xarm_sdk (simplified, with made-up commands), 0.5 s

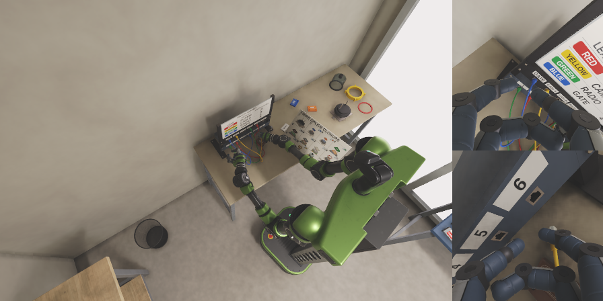R 727 -251 895, 74 -8 -67, -56 -63 -54, 0, tips 0 -12 146, 12 22 147, -12 -22 98. L 661 95 1151, 81 -21 -55, 14 -83 53, 0, tips 0 13 146, 12 -21 146, -12 22 97. Base. Camera 146 537 2552, 35 -27 -89, -68 -73 -5
right.set_servo_cartesian([727.4, -251.3, 895.1, -141.3, -30.6, -63.9])
right.set_gripper_position(0)
right.move_thumb(0.0, -12.3, 145.8)
right.move_index(11.5, 21.6, 146.9)
right.move_middle(-11.5, -21.7, 97.7)
left.set_servo_cartesian([660.6, 94.5, 1151.2, 135.7, -40.1, 41.9])
left.set_gripper_position(0)
left.move_thumb(0.0, 12.8, 145.7)
left.move_index(11.5, -21.3, 146.4)
left.move_middle(-11.5, 21.6, 97.2)
base.move(0.0, 0.0, 0.0)

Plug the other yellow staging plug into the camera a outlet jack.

right.set_servo_cartesian([725.9, -249.5, 882.5, -141.3, -30.6, -63.9])
right.move_thumb(0.0, -12.1, 146.0)
right.move_index(11.5, 22.1, 146.5)
right.move_middle(-11.5, -22.0, 96.8)
left.set_servo_cartesian([660.7, 94.5, 1151.1, 135.7, -40.1, 41.9])
left.move_thumb(0.0, 12.7, 145.6)
left.move_index(11.5, -21.8, 146.2)
left.move_middle(-11.5, 21.6, 97.0)
